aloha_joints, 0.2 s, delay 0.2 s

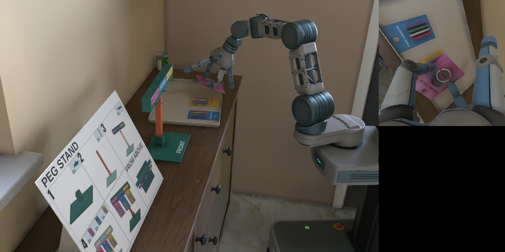R joints -19 80 18 90 -30 48 44, 557 -298 108, 45 -12 -88, 16 -96 21, 52, tips 0 -35 157, 114 0 146, 0 36 158, -113 0 147. Torso joints 494. Base. Camera 753 1567 931, -5 -87 -49, -100 5 2
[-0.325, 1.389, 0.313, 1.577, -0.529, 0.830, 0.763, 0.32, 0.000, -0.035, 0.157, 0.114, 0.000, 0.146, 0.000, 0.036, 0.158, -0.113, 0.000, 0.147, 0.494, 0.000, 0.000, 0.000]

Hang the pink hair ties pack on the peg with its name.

[-0.460, 1.512, 0.195, 1.753, -0.556, 0.668, 0.480, 0.23, 0.000, -0.031, 0.156, 0.114, 0.000, 0.147, 0.000, 0.029, 0.156, -0.114, 0.000, 0.147, 0.494, 0.000, 0.000, 0.000]
